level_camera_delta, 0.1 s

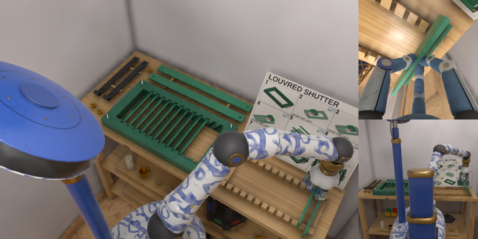R 432 1121 578, 0 100 0, 84 0 -55, 2, tips 0 -12 146, 4 6 145, -5 6 144. Base. Camera 1220, -2 78 63, 100 3 0

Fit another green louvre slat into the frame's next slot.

R477472520504500506536t500532477i468479467m532480468 B500500500
